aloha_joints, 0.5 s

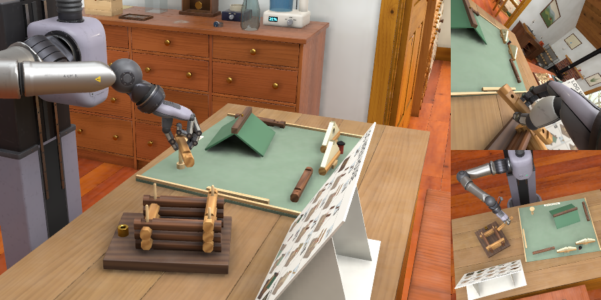R joints 141 81 41 124 -89 -44 8, 461 -195 169, 11 7 -99, 82 55 13, 16, tips 12 24 104, 20 52 105, 5 53 105, -9 36 47. Torso joints 732. Base. Camera 975 -1258 643, -34 86 -38, 93 37 2
[2.468, 1.418, 0.717, 2.162, -1.551, -0.768, 0.136, 0.19, 0.012, 0.024, 0.104, 0.020, 0.052, 0.105, 0.005, 0.053, 0.105, -0.009, 0.036, 0.047, 0.732, 0.000, 0.000, 0.000]

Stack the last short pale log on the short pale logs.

[2.531, 1.760, 0.755, 2.013, -1.641, -0.986, -0.037, 0.01, 0.013, 0.036, 0.101, 0.019, 0.047, 0.103, 0.005, 0.047, 0.103, -0.009, 0.036, 0.047, 0.732, 0.000, 0.000, 0.000]
